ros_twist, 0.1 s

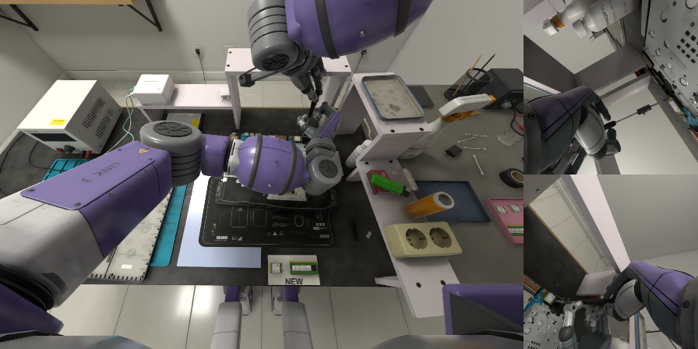R 541 -134 204, -9 -57 -82, 98 -19 2, 6, tips 15 37 123, 23 57 125, 6 58 125, -10 43 56. L 550 -134 141, 89 43 -11, -44 89 -9, 9, tips 18 -30 106, 18 -64 108, 6 -43 73, -10 -40 65. Base. Head 0 63. Camera 164 0 502, 46 0 -89, 0 -100 0

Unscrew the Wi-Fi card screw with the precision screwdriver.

right_twist: {linear: {x: -0.007, y: -0.003, z: -0.003}, angular: {x: -0.06, y: 0.00, z: 1.77}}
right_gripper: {position: 0.000}
right_thumb: {thumb_x: 0.000, thumb_y: 0.000, thumb_z: 0.000}
right_index: {index_x: 0.000, index_y: 0.000, index_z: 0.000}
right_middle: {middle_x: 0.000, middle_y: 0.000, middle_z: 0.000}
right_ring: {ring_x: 0.000, ring_y: 0.000, ring_z: 0.000}
left_twist: {linear: {x: 0.000, y: 0.000, z: 0.000}, angular: {x: 0.00, y: 0.00, z: 0.00}}
left_gripper: {position: 0.008}
left_thumb: {thumb_x: 0.000, thumb_y: 0.000, thumb_z: 0.000}
left_index: {index_x: 0.000, index_y: 0.000, index_z: 0.000}
left_middle: {middle_x: 0.000, middle_y: 0.000, middle_z: 0.000}
left_ring: {ring_x: 0.000, ring_y: 0.000, ring_z: 0.000}
cmd_vel: {linear: {x: 0.000, y: 0.000}, angular: {z: 0.00}}
head: {pan: 0.00, tilt: 0.00}
